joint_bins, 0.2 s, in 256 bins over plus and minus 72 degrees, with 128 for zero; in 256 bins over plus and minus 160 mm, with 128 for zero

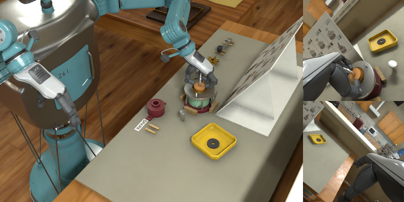R joints 141 69 -83 119 -85 98 -130, 433 -305 316, 0 0 -100, 100 0 0, 96, tips 15 -12 123, 21 106 124, 4 106 125. L joints 101 45 -87 112 55 -85 80, 568 197 90, 0 -1 -100, -98 -22 0, 20, tips 16 -22 107, 17 -71 108, 6 -43 65. Torso joints 223. Base. Camera 993 -702 944, -42 60 -68, 83 55 -3

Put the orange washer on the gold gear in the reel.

128 128 128 128 128 128 128 255 128 128 128 128 128 128 128 128 128 128 128 128 128 128 128 128 52 128 131 129 128 125 129 128 128 128 128 128 128 128
